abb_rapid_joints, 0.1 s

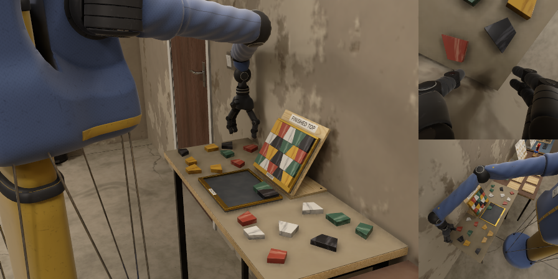R joints 82 -5 -108 52 -71 3 52, 879 166 59, 0 0 -100, -11 99 0, 99, tips 0 -62 177, 15 60 178, -15 60 178. Torso joints 843. Base. Camera -412 -1162 669, 60 73 -33, 76 -64 -4
MoveAbsJ [81.6,-5.1,-108.0,51.6,-71.3,3.5,52.4], vmax, fine, tool0;
g_MoveTo 99.1;
Set_thumb [0.0,-61.7,176.9];
Set_index [15.2,60.0,177.8];
Set_middle [-15.2,60.0,177.8];
Set_torso [842.8];
Set_base [0.0,0.0,0.0];

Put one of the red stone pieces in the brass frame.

MoveAbsJ [80.3,-5.6,-108.6,50.0,-70.3,3.4,51.1], vmax, fine, tool0;
g_MoveTo 99.4;
Set_thumb [0.0,-61.8,176.8];
Set_index [15.2,59.9,178.0];
Set_middle [-15.2,59.9,178.0];
